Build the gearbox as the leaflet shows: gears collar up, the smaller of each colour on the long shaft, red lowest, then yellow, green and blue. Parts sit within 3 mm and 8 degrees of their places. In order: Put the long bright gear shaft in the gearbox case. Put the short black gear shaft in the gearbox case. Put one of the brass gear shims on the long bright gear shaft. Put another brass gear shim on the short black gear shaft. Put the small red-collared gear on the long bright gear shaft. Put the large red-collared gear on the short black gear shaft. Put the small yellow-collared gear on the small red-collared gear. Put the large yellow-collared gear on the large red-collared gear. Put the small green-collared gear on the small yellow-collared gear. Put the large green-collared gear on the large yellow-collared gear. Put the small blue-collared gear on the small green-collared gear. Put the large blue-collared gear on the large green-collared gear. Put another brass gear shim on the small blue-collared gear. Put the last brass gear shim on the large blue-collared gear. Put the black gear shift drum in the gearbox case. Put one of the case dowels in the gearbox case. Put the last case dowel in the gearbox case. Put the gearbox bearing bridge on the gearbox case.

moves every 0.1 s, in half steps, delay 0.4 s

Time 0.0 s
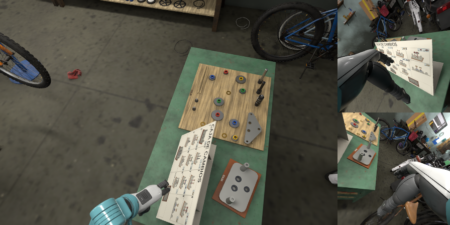C560 R548680202500600500575500566096t515488623i521606624m504606625e538666121 L474684269500600500425500434096t515512623i521394624m504394625e417694237

hold
Lm500502500
Li498500500m500519499
Li496500500m500544485
Li495500500m501555462
Lm502541456
Li498500500m502518469
Lm501504487
Lm500501494
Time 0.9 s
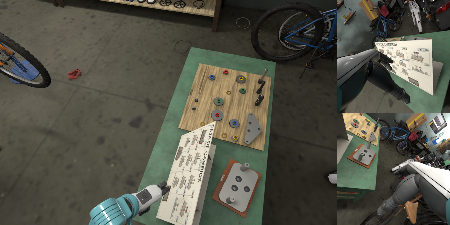C560 R548680202500600500575500566096t515488623i521606624m504606625e538666121 L474684269500600500425500434086t515512623i518395624m504428617e417694237

Li500501500m500500495
L500500502t500494501i500506501
L499502504t500489501i500511501e492500512
L499504504t500488501i500514498e488500514
